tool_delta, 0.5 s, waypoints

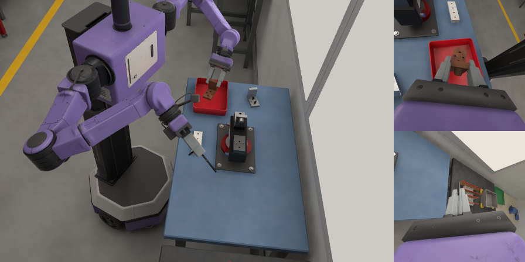R 62 813 609, 65 57 -50, 12 -73 -67, 4. L 144 1024 1151, -31 66 -69, -91 0 41, 40. Base. Camera 1980, 5 76 64, 100 -7 0

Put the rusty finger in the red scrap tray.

R499500501501500500496 L467500529500500500490 B500500500
